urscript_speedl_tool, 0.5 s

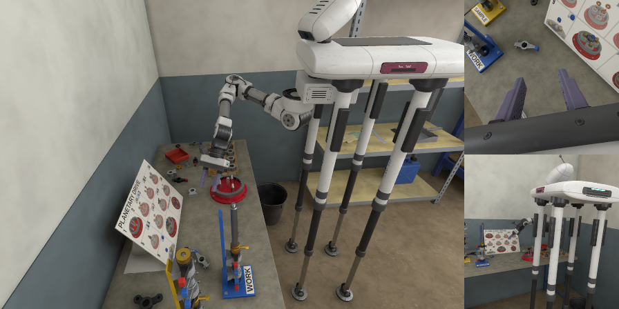R -116 630 750, -28 76 -58, -90 0 44, 46. Base. Camera 845, -2 54 84, 100 3 0

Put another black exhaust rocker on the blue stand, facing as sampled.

speedl(in_tool([-0.136, 0.188, -0.063, 0.10, -0.03, -0.12]), a=5)
rq_move(148)
set_base([0.000, 0.000, 0.000])
